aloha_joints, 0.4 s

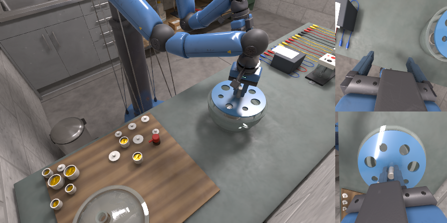R joints -14 43 64 10 -107 -92, 642 -38 149, -5 16 -99, 94 33 0, 18. L joints -1 8 126 -1 -111 1, 509 209 183, 39 0 -92, 0 -100 0, 94. Torso joints 747. Base. Camera 850 -601 663, -49 44 -75, 71 70 -5
[-0.019, 0.137, 2.197, -0.009, -1.934, 0.014, 1.00, -0.244, 0.755, 1.113, 0.175, -1.875, -1.610, 0.19, 0.747, 0.000, 0.000, 0.000]

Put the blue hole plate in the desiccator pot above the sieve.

[-0.019, 0.136, 2.199, -0.008, -1.934, 0.014, 1.00, -0.249, 0.760, 1.091, 0.176, -1.863, -1.635, 0.09, 0.747, 0.000, 0.000, 0.000]
